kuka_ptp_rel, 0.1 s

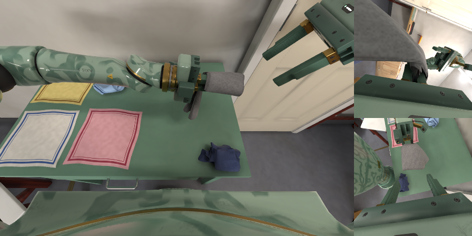R joints 121 72 -91 123 -79 89 -62, 392 -208 1111, 3 57 -82, 100 -5 0, 70. L joints 94 29 -101 114 13 11 -23, 396 -117 1048, -8 -99 -11, 11 -12 99, 7. Torso joints 285. Base. Head 0 60. Camera 154 0 1303, 50 0 -87, 0 -100 0

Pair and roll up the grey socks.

L: PTP_REL {A1 1.80, A2 -0.27, A3 -1.19, A4 0.69, A5 -1.21, A6 -1.69, A7 -0.73}
L: GRIP(0.4)
